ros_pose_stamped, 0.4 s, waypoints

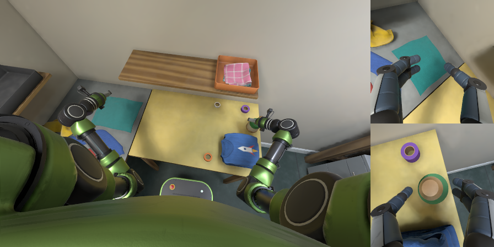R 564 -388 85, 52 -10 -85, -20 -98 -1, 80, tips 0 -49 145, 12 48 147, -12 48 147. L 488 503 270, 59 40 -71, 70 -69 20, 47, tips 0 33 145, 12 -31 146, -12 -32 147. Base. Camera 96 8 869, 45 6 -89, 13 -99 0
right_pose: {position: {x: 0.5640, y: -0.3877, z: 0.0849}, orientation: {x: 0.956, y: -0.098, z: 0.274, w: 0.025}}
right_gripper: {position: 0.0795}
right_thumb: {thumb_x: 0.0000, thumb_y: -0.0489, thumb_z: 0.1454}
right_index: {index_x: 0.0115, index_y: 0.0477, index_z: 0.1467}
right_middle: {middle_x: -0.0115, middle_y: 0.0478, middle_z: 0.1465}
left_pose: {position: {x: 0.4881, y: 0.5030, z: 0.2696}, orientation: {x: -0.837, y: -0.392, z: -0.378, w: 0.060}}
left_gripper: {position: 0.0471}
left_thumb: {thumb_x: 0.0000, thumb_y: 0.0327, thumb_z: 0.1453}
left_index: {index_x: 0.0115, index_y: -0.0313, index_z: 0.1463}
left_middle: {middle_x: -0.0115, middle_y: -0.0317, middle_z: 0.1467}
base: {forward: 0.0000, left: 0.0000, turn_left: 0.000}

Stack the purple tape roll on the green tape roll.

right_pose: {position: {x: 0.5772, y: -0.3874, z: 0.1446}, orientation: {x: 0.957, y: -0.092, z: 0.275, w: 0.025}}
right_gripper: {position: 0.0805}
right_thumb: {thumb_x: 0.0000, thumb_y: -0.0496, thumb_z: 0.1453}
right_index: {index_x: 0.0115, index_y: 0.0484, index_z: 0.1467}
right_middle: {middle_x: -0.0115, middle_y: 0.0487, middle_z: 0.1464}
left_pose: {position: {x: 0.4882, y: 0.5029, z: 0.2696}, orientation: {x: -0.839, y: -0.389, z: -0.376, w: 0.056}}
left_thumb: {thumb_x: 0.0000, thumb_y: 0.0329, thumb_z: 0.1453}
left_index: {index_x: 0.0115, index_y: -0.0315, index_z: 0.1463}
left_middle: {middle_x: -0.0115, middle_y: -0.0313, middle_z: 0.1467}
base: {forward: 0.0001, left: 0.0000, turn_left: 0.001}
